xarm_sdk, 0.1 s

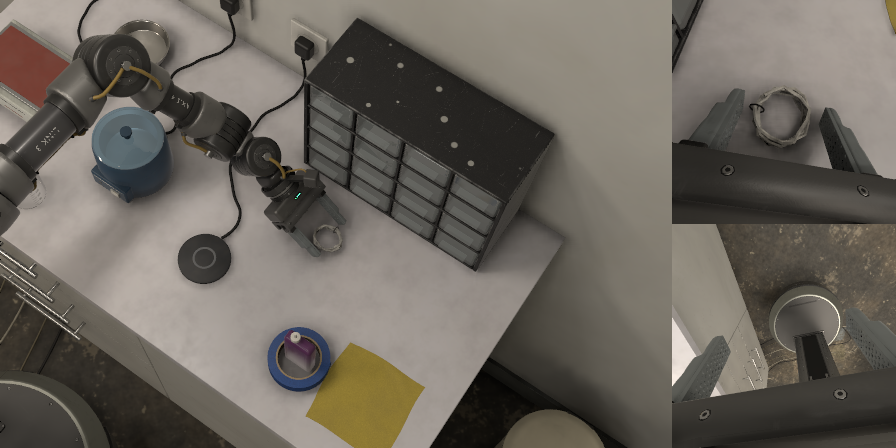R 504 53 294, 0 0 -100, 0 -100 0, 110. L 441 727 23, 77 -1 -64, -1 -100 0, 72. Camera 821 115 1661, -21 36 -91, 82 57 3
right.set_servo_cartesian([503.8, 53.2, 294.3, 179.9, 0.0, 0.1])
right.set_gripper_position(850)
left.set_servo_cartesian([441.2, 726.9, 22.6, -179.9, -50.3, -0.8])
left.set_gripper_position(554)

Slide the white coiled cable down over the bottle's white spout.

right.set_servo_cartesian([503.7, 52.9, 294.5, 180.0, 0.0, 0.1])
left.set_servo_cartesian([441.0, 727.3, 18.7, -179.7, -50.3, -0.9])
